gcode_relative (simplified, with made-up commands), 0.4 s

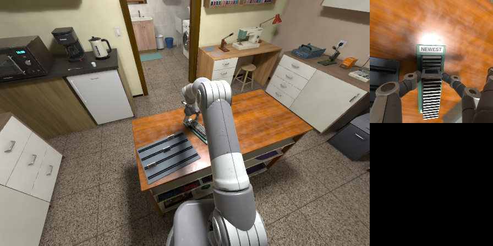R 747 42 77, 9 -11 -99, 56 -82 14, 45, tips 0 -34 176, 30 126 155, 0 34 178, -30 126 155. Camera 19 152 832, 68 -5 -73, -7 -100 0

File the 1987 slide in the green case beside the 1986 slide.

G91 G1 X2.4 Y-4.4 Z-12.9 A3.4 B2.7 C0.1 S30.0
